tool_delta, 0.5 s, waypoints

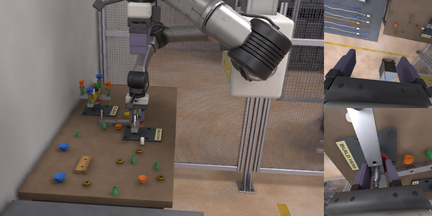R -86 655 1392, 0 100 0, -100 0 6, 36. L -47 205 864, 0 100 0, 4 0 100, 94. Base. Camera 1592, 1 40 92, 100 -4 0

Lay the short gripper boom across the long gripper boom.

R497504444500500487505 L500500500
